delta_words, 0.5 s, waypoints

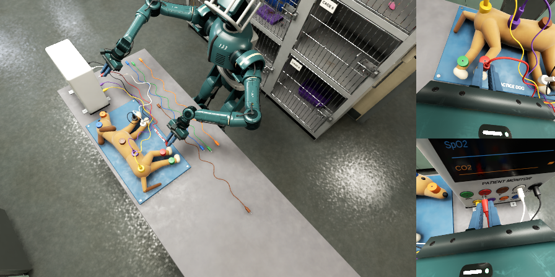R -521 1090 961, -64 69 -34, -62 -21 75, 13. L -131 1145 558, -53 71 -45, -64 1 77, 13. Base. Camera 1266, 6 89 46, 100 -7 0

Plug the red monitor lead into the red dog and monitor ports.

R left 17 down 33 near 5 tipaway 1 close 13 L left 25 down 16 near 20 tipaway 0 close 13 B500500500
